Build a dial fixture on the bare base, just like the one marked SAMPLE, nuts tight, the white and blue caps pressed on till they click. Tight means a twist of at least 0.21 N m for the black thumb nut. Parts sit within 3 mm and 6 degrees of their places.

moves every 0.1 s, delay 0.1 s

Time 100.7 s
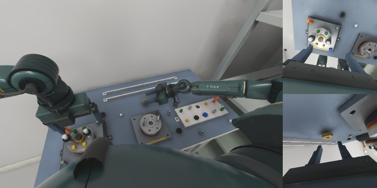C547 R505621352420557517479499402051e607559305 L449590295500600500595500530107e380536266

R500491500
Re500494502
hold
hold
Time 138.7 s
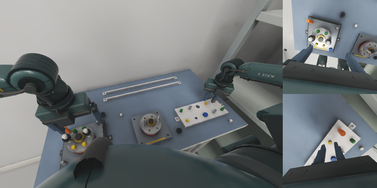C547 R593623347500600499593499462028e623541284 L449589295500600500595500530107e380536266

R501520500
R500515500
R500509499
hold
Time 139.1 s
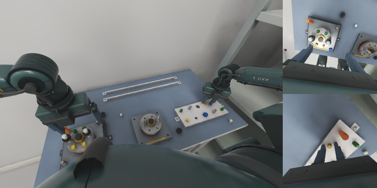C547 R593630347500600499593499462028e622542286 L449589295500600500595500530107e380536266

R500500500
R500500500500500500472
hold
hold
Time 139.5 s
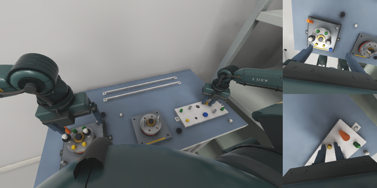C547 R593631347500600499593499462022e622542287 L449589295500600500595500530107e380536266

hold
hold
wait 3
R500487500
R498474499
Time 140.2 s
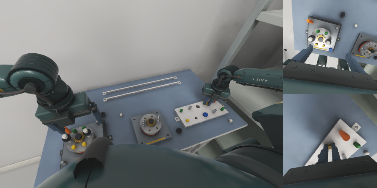C547 R593631347500600499593500462012e622542287 L449589295500600500595500530107e380536266

R491462496500497500500
R482460491500494500500
R471469484499490500500
R461481478499487500500
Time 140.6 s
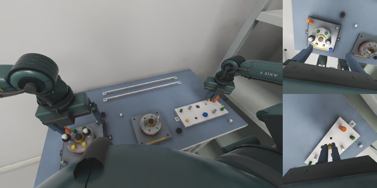C547 R589617345500600500594500466012e624540282 L449589295500600500595500530107e380536266

R455492476499485500500
R453498475500485501500
R453501475500484501500
R453501474500484501500e491499521
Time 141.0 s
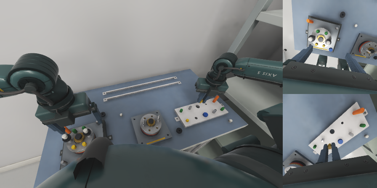C547 R572612336501600499599499486012e623540284 L449589295500600500595500530107e380536266

R453500475499484500500e487497526 Le500498499
R453500475500485500500e484498530
R454501475500485500500e480500533
R454500475500485501500
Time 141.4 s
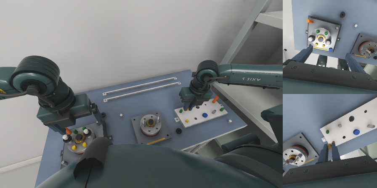C547 R552613325501600500600499509012e618541295 L449591295500600500595500530107e380537266

R453499475499484501500
R454500475499485500500
R455501475500485500500
R458501477500486501500
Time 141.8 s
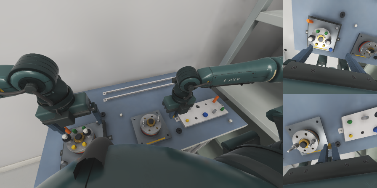C547 R535612316500600499596500528012e606541310 L449590295500600500595500530107e380536266

R467504482500489501500
R478507488500493500500
R489509494499496500500
R496508498e495502503
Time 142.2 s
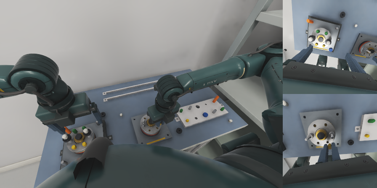C547 R519614308501600500589499545012e591544321 L449590295500600500595500530107e381536266

R500505500e499500500
Re499499500
hold
hold
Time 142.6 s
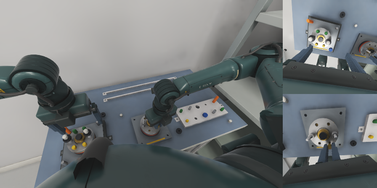C547 R518617307501600499588500547012e590545322 L449590295500600500595500530107e380536266

hold
hold
hold
R499503500
R499506500
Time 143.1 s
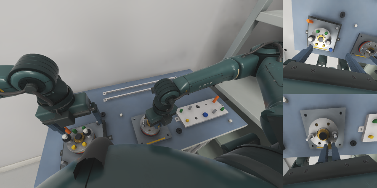C547 R518616307501600499588500547012e590544322 L449590295500600500595500530107e380536266

R499508500
R500509500
R500509500
R500509500
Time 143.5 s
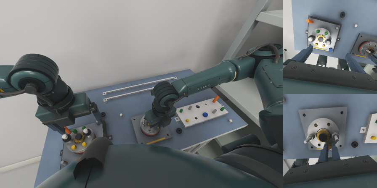C547 R518619307501600499588500547012e589546322 L449590295500600500595500530107e380536266

hold
R500502500
hold
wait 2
R500500500500500500514
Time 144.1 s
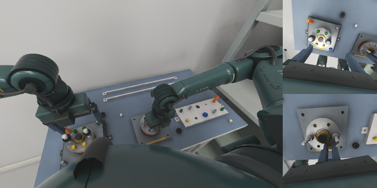C547 R518621307501600499588500547012e589547322 L449590295500600500595500530107e380536266

R500500500500500500509
hold
hold
hold
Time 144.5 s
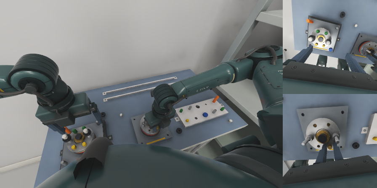C547 R518621307501600499588500547021e589547322 L449590295500600500595500530107e380536266

hold
R500488500
R503477501500500500506
R515472506501502500500
R528477509500504500500
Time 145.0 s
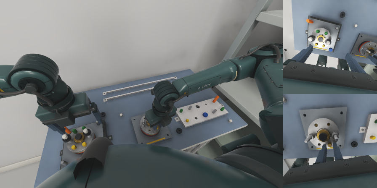C547 R518617307501600499588500547022e590545322 L449590295500600500595500530107e380536266

R538492513500505500500
R543507515500505500500
R546517515500506500500
R546518515500506500500
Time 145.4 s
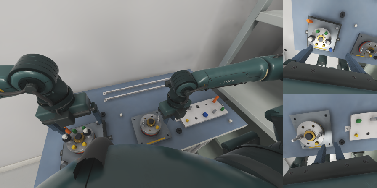C547 R532612312500600499591500541027e606542310 L449590295500600500595500530107e380536266

R544518514500505500500
R539516513500505499500
R532513511500504499500
R523509508500503500500
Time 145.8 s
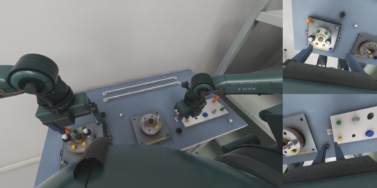C547 R550620318500600499594501534027e618542295 L449590295500600500595500530107e380536266

R515506505
R509504503
R504502502500501499500
R501500501
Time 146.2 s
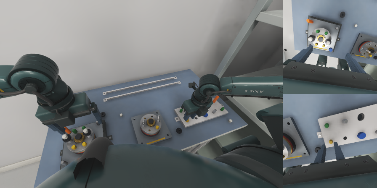C547 R558623320500600499595501531027e621542289 L449590295500600500595500530107e380536266

hold
hold
hold
R500509501
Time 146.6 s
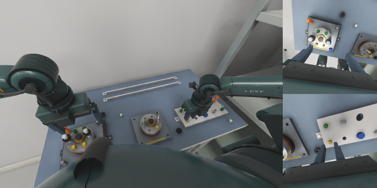C547 R558623320500600499595500530027e621542289 L449590295500600500595500530107e380536266

R501518501
R501520501
R500516501
R499509500
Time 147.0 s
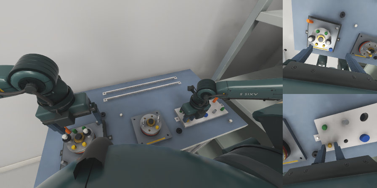C547 R558629321500600499595500530027e620543291 L449590295500600500595500530107e380536266

hold
hold
R501500500500500500473
hold
hold
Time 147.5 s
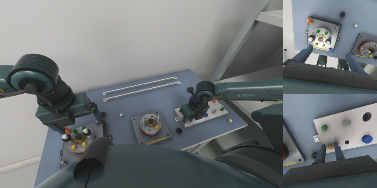C547 R558631321500600499595500530026e620544292 L449590295500600500595500530107e380536266

hold
hold
hold
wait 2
R499486500
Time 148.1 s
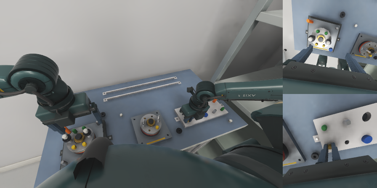C547 R558631321500600499595500530012e620544292 L449590295500600500595500530107e380536266

R497472500
R490461497501501500500
R480459493500502500500
R467467488500503500500e489494522
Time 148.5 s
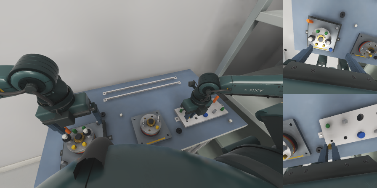C547 R555619320500600500596500529012e621542290 L449590295500600500595500530107e380536266

R457479485499504500500e477493537
R451489484500505500500
R448494482500505500500
R448497482500505500500
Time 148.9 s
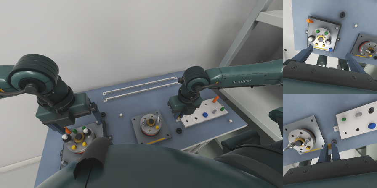C547 R537611314501600500597499523012e612540303 L449590295500600500595500530107e380536266

R448497482499505501500
R451499483499505501500
R454502484500505501500e447503530
R467509488500504501500
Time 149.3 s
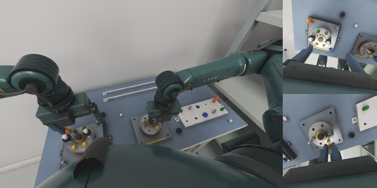C547 R519610308501600499598499517012e591542321 L449590295500600500595500530107e380536266

R480515494
R492516498
R498512499
hold
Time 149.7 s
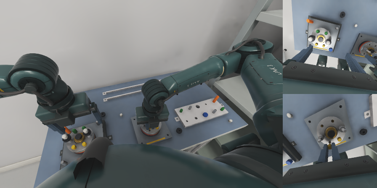C547 R509615304500600499599500514012e579544327 L449590295500600500595500530107e380536266

hold
R500500501
hold
hold
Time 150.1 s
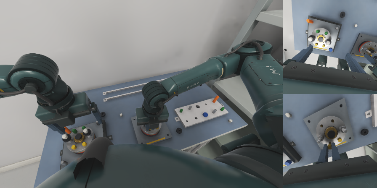C547 R509616304500600499599500514012e579545327 L449590295500600500595500530107e380536266

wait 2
R500503500
R499507501
R499509501
R500509500
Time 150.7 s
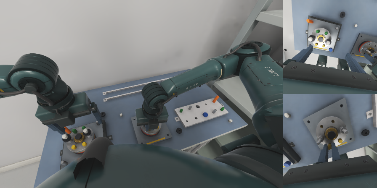C547 R509618305500600499599500514012e579546327 L449590295500600500595500530107e380536266

R500509500
R500509500
R500506500
hold
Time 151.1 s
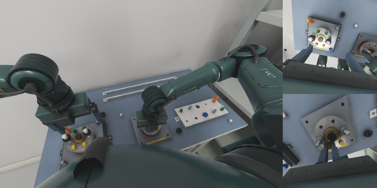C547 R509621305500600499599500514012e579548327 L449590295500600500595500530107e380536266

hold
R500501500500500500515
R500501500500500500509
hold
hold
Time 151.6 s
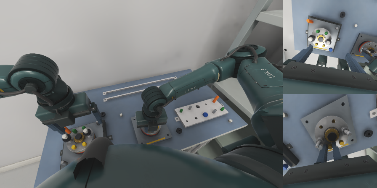C547 R509621305500600500599500514021e579548327 L449590295500600500595500530107e380536266

hold
hold
R501487500
R503472501500500500506
R512460504500502500500
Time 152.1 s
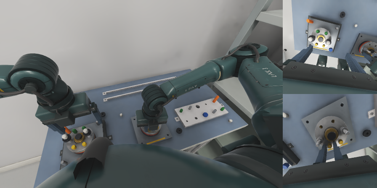C547 R509618304500600499599500514021e579547327 L449590295500600500595500530107e380536266

R523460508500504500500
R537472512500506500500
R547489515500507500500
R554502517500508499500
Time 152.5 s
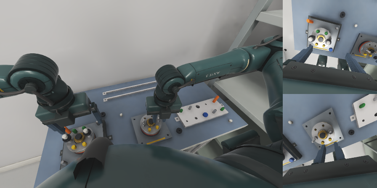C547 R520604308500600500600500507027e591539321 L449590295500600500595500530107e380536266

R554508517500508499500
R553510517500508499500
R553510518500508500500
R553510518500507500500
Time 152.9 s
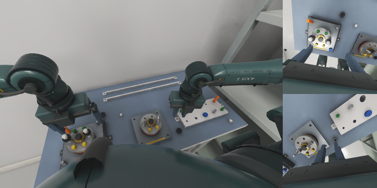C547 R543607315500600499600500496027e613540302 L449590295500600500595500530107e380536266

R553510518500508499500
R553511517500508499500
R552510517500508500500
R553510517500508500500
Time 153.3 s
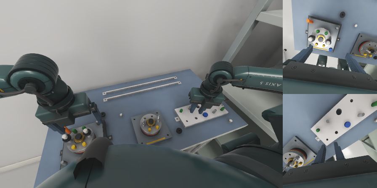C547 R565612322500600499599500485027e624540282 L449590295500600500595500530107e380536266

R553510518500508499500e508501474 Le500500501
R553510518500508499500
R552510518501508500500
R553510517501508500500
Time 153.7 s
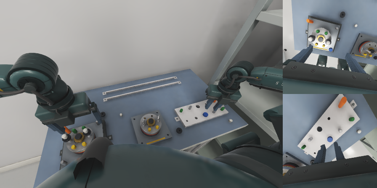C547 R587615330500600499596500473027e628540271 L449589295500600500595500530107e380536266

R550510516500507499500
R541508514500506499500
R529505510500504500500
R519503506500503500500
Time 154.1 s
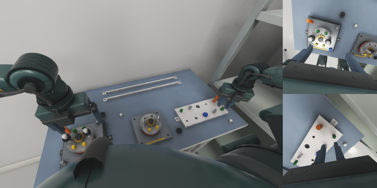C547 R606619336500600499593500464027e628539269 L449589295500600500595500530107e380536266

R512502504
R506501503501501499500
hold
R500500500
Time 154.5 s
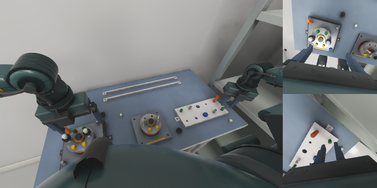C547 R610620337500600499593500462027e628539269 L449589295500600500595500530107e380536266

hold
hold
R500509500
R501518500
R501519500
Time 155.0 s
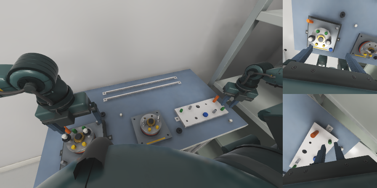C547 R610621337500600500593500462027e628539269 L449589295500600500595500530107e380536266

R501514500
R499511500
R500510500
R500507500
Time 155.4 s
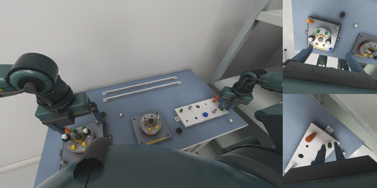C547 R610628337500600499593500462027e627539272 L449589295500600500595500530107e380536266

hold
hold
R500500500500500500473
hold
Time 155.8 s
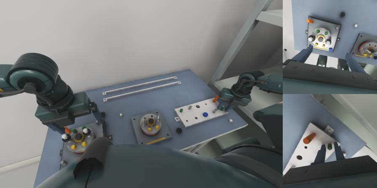C547 R610630337500600499593500462027e627540273 L449589295500600500595500530107e380536266

hold
hold
hold
hold
